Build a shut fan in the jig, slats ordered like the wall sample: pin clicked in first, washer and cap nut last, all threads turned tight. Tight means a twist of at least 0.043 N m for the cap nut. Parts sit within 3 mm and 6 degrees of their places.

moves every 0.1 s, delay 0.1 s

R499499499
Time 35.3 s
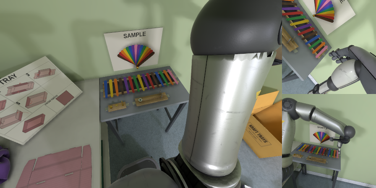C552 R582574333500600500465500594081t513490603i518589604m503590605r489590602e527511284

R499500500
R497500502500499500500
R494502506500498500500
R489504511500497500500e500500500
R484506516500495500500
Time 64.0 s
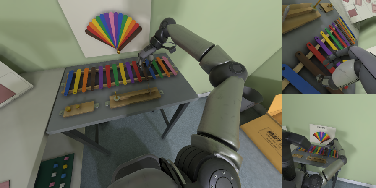C552 R505583361500600500403500475023t513521604i520557605m505557605r492534555e567552310

R499516500501499500500
R499515500
R499511500
R499507499500500500500t500501500m500499500
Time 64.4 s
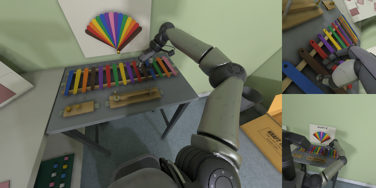C552 R505588362500600500403500475024t513521604i520558605m505558605r492533556e567554310

R499505499t500505500i500495500m500495500
hold
Rt500505500i500495500m500495500
Rt499500500i500495500m501500500
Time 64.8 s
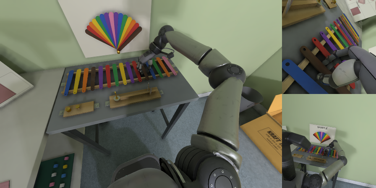C552 R505590362500600500403500475018t513524605i520555605m505555605r492533556e568554310

Rt500503499i500499499m500498499
Rt500509497i499497498m500496498r500501498
Rt501514496i499496498m499494498r500500497
Ri499495499
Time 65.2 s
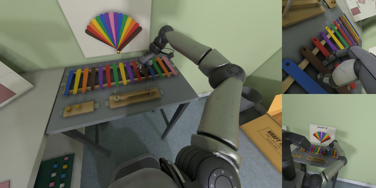C552 R505590362500600500403500475016t513525604i520553605m505554605r492534554e567554310

R499493497500502500500i499494499r500500498
R498482494500505500500r500500498
R494471486500514500500r500500498
R490465476500525499500r500500498
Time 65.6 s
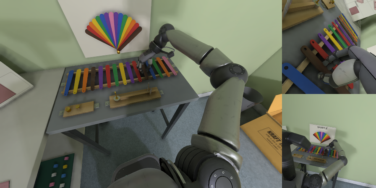C552 R504587361500600500402500478015t513526604i520553605m505554605r492534552e568554309

R486466467500534500500
R485471462500539500500r500500498
R484478460500541501500e525490475
R483483459500541501500e519489478
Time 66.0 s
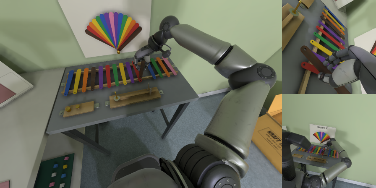C552 R500576350501600500402501517015t513526604i520553605m505554605r492534549e576548302

R483487460500542501500r500501499e511486482
R483489460500542500500e503480485
R483491460500543500500e496475487
R483493460500542501500r500501499e487469489
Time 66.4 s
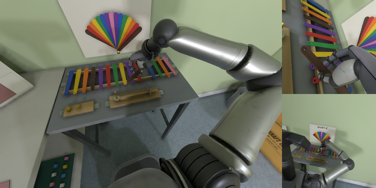C552 R495572337501600500422500562015t513526604i520553605m505554605r492534548e581543295

R484495461500541501500e481465490
R485497464500538501500e475463491
R488499471500532501500e475468493
R490501479499523500500e479476495
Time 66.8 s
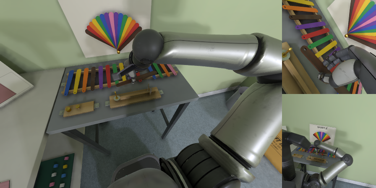C552 R489571322500600501463499593015t513526604i520553605m505554605r492535547e574529291

R494502487499514500500
R497501494499507500500
hold
hold
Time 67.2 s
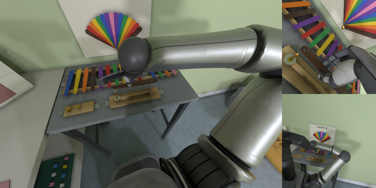C552 R488571319500600500475500597015t513526604i520553605m505554605r492535547e570525290

R499500499
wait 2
R499501500
R499506499
R498512497500499500500
R498513497
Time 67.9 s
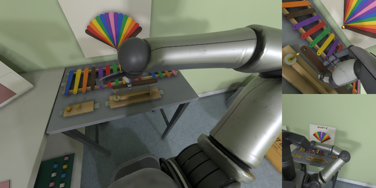C552 R488572319500600500475500597015t513526604i520553605m505554605r492535547e570525290

R499511498
R499507499
R499506500
R499505500
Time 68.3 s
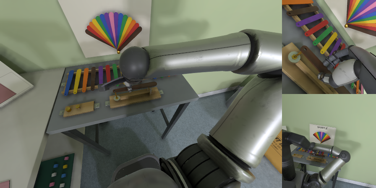C552 R488576318500600500474500597015t513526604i520553605m505554605r492535547e570526291

R499506500
Rt500511497r499501499
hold
hold
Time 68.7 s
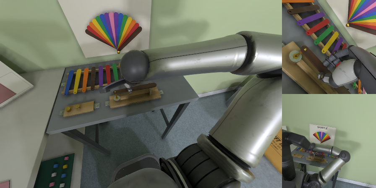C552 R488578319500600500474500597015t513526604i520553605m505554605r492536547e570526291

hold
R499507499
R499514499
R499521499
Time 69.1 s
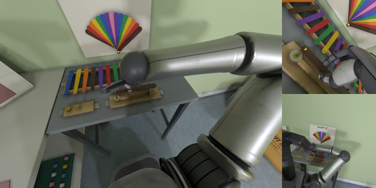C552 R488580319500600500474500597015t512526604i519553605m505554605r491536546e569526292

R499523499e497506508
R499519499
R499513499t500508497i500495498m500495498
R499505499t500503499i500498499m500498499
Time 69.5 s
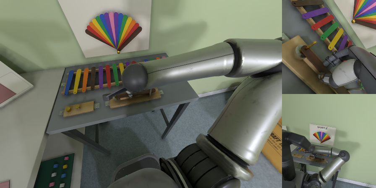C552 R488587318500600500474500597015t512525604i520553605m505554605r491536546e569528294

R499501499t500499500i500501500m500501500
Rt500498500i500502500m500503500
Rt500497500i500504500m500504500
Rt500497500
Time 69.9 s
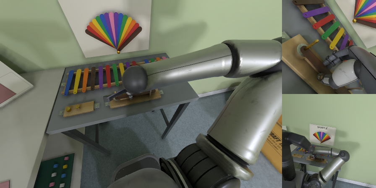C552 R488587318500600500474500597019t512523604i520555605m505556605r491536546e569528294

Rr500499502
Rr500498505
R499497500r501498505
R500486502500498500500r501499505
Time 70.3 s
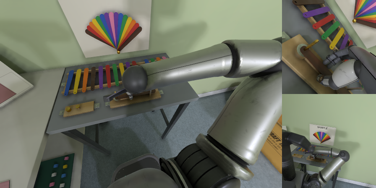C552 R488587318500600500474500597024t512521604i520558605m505558605r491535550e569528294

R501473505500493500500r500500504
R503462515500482500500r500500503
R505459526500470500500r500500502
R507467533500463500500
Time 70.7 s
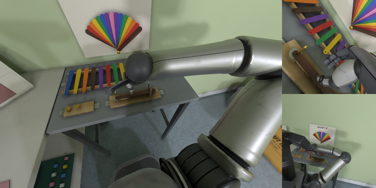C552 R488576323500600499457501590024t512521604i520558605m505558605r492534555e574531292

R507478534501462500500e518528508
R506488527501469500500
R504494519501477500500
R502497510501487500500
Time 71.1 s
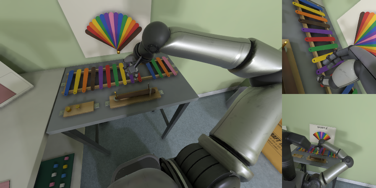C552 R491570333500600499426500568024t512521604i520558605m505558605r492534555e579539294

R500499504
hold
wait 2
Rt500499501i500502501
Rt500492502i499510502m500493495
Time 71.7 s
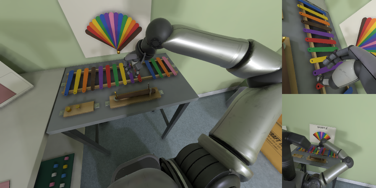C552 R491570334500600500423500564024t512521604i520558605m505558605r492534555e579539295

Rt500482501i497520501m499482481
Rt501474499i495525499m500481468
Rt501477497i495521497m502488468
Ri496511497m501497480
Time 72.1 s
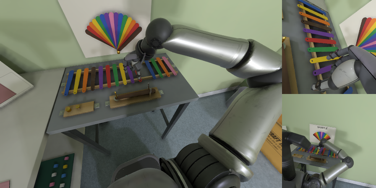C552 R491570334500600500423500564048t513499606i516582606m505538579r492534555e579539295

Rm500498491
Rm500499495
hold
Rt500501500i500499500
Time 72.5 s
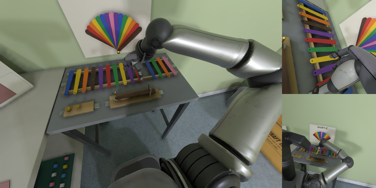C552 R491570334500600500423500564059t513490603i513587604m505536564r492534555e579539295

R500502503500495500500t500508500i499492499
R502506510500488500500t500514495i499488492
R504512519500478500500t500516488i500489489
R506518528500468500500t500512488i501490488
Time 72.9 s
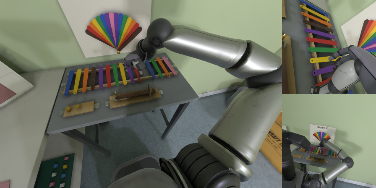C552 R491572336500600500418500557042t513501601i512575601m505536563r492534555e579540296

R507522534500460500500t500510492i501490493
R507523537500457500500t501510497i501490497
R507523536501458500500t501509499e477520526
R507522533501461500500t500504500i500495500
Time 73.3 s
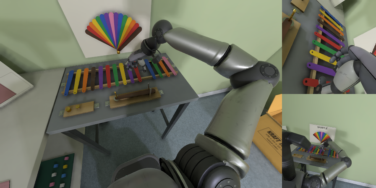C552 R494579348500600499401500515022t514515591i514563592m505536563r492534555e576546301

R506519526501467500500t500501500i500496500
R504515519501476500500
R502509511501485500500t500501500
Rt500500499i500498499
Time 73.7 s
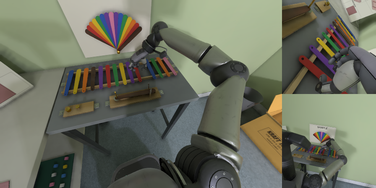C552 R496586357500600500403500477017t514518591i514558592m505536563r492534555e566552310

Rt500503499i501496499m500500498r500500499
R499500499500500500500t500501500i500499500m500500499r500500501
Rt501502500i500502500r500500501
Rt500501500m500500501
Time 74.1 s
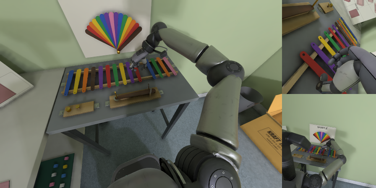C552 R496586357500600500403500475014t514520590i514557591m505536562r492534556e565552310

R499503498
R499510497
R499515497
R499516498
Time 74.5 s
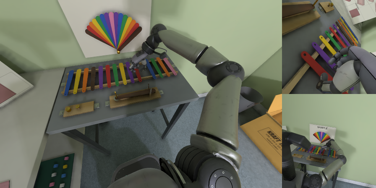C552 R496588357500600500403500475014t514521590i514558591m505536562r492534556e565552310

R499512498
R499508498
R500504499t500505500i500496500
R500502499
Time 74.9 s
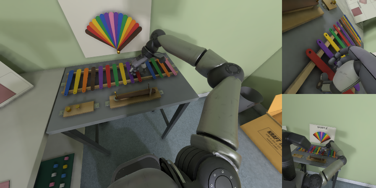C552 R496593357500600500403500475013t514522590i514558591m505536563r492534556e566554310

Rt501504500i501496500
R499500499i501496500
Ri500496500
Ri499500500
Rt500500499i500499499m500500499r500500499
